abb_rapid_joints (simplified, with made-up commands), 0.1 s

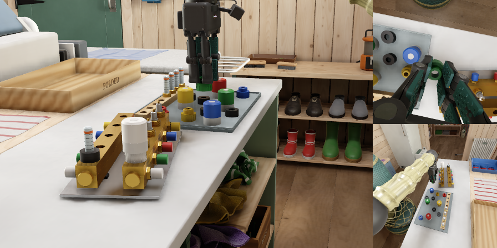R joints 121 25 75 110 -63 -80 -86, 610 49 133, -2 0 -100, 26 97 0, 20. Torso joints 503. Camera 471 1144 350, 15 -95 -28, -99 -15 -2
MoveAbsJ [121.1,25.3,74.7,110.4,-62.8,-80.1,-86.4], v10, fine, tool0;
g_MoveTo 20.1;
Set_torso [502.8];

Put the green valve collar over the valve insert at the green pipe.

MoveAbsJ [119.7,19.7,76.2,104.9,-63.0,-80.4,-90.7], v400, fine, tool0;
g_MoveTo 0.0;
Set_torso [501.5];
